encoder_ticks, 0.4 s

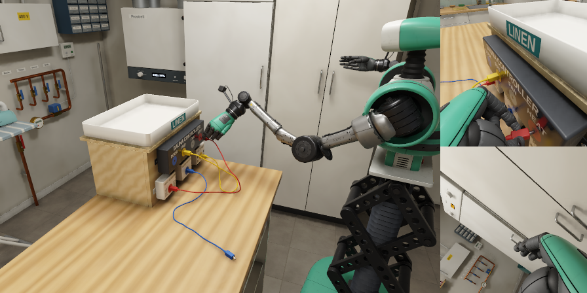R joints -38 29 83 132 -85 46 -110, 310 -506 1283, 85 53 -2, 53 -85 -2, 96, tips 15 -12 123, 21 106 124, 4 106 125, -13 107 122, -28 104 102. L joints 53 2 -19 66 -29 -93 110, 683 243 1037, 57 2 -82, 3 -100 0, 1, tips 14 -35 123, 17 -56 125, 7 -45 63, -10 -43 56, -22 -42 51. Torso joints 328. Base. Camera 35 1210 1540, 47 -78 -43, -85 -52 1
1620,2383,2992,3550,1076,2576,792,96,15,-12,123,21,106,124,4,106,125,-13,107,122,-28,104,102,2647,2073,1831,2803,1719,987,3303,1,14,-35,123,17,-56,125,7,-45,63,-10,-43,56,-22,-42,51,328,0,0,2048

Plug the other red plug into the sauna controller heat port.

1619,2386,2988,3548,1073,2573,794,96,15,-12,123,21,106,124,4,106,125,-13,107,122,-28,104,102,2661,2068,1831,2773,1719,1001,3309,1,19,-60,113,21,-30,113,7,-45,63,-10,-43,56,-22,-41,51,328,0,0,2048
